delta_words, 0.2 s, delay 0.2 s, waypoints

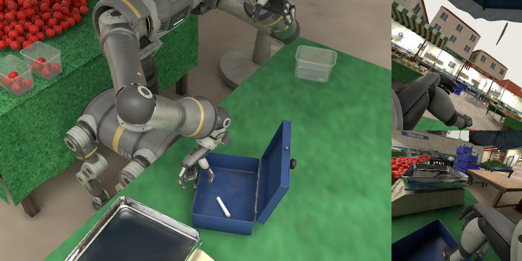R 8 1021 839, 17 84 -51, -95 0 -31, 42, tips 13 2 99, 12 76 98, 5 37 62, -8 34 55, -18 32 50. L 180 552 974, -27 14 -95, -89 34 31, 60, tips 13 -3 105, 18 -76 106, 3 -76 105, -10 -77 102, -23 -78 91. Camera 1129, 0 69 72, 100 0 0

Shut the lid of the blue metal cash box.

R left 61 down 16 away 25 tipnear 2 cw 2 tipright 1 close 2t500501498i500500500m500500499r500499501l500500500 L right 0 tipaway 0 close 1t500501500i500500500m500500500r500500500l500500500
